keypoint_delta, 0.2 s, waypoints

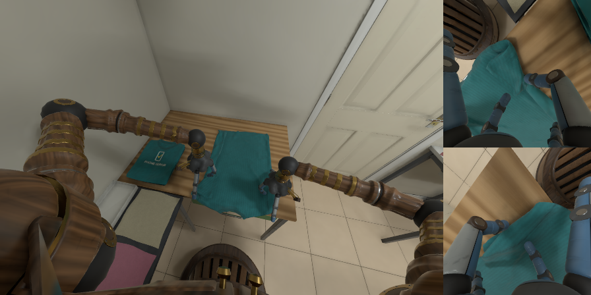R 284 809 349, 0 100 -1, -98 0 20, 56, tips 0 -38 179, 144 0 159, 0 38 179, -146 0 158. L -108 729 433, 0 100 -1, -98 0 19, 50, tips 0 35 179, 146 0 158, 0 -35 179, -144 0 160. Base. Head 11 49. Camera 1625, 0 76 65, 100 0 0

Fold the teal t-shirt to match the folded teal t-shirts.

R500514495499501500499501500i502500498m500500500r500500500 L499500500496500501505500499i500500500m499499499r497500497
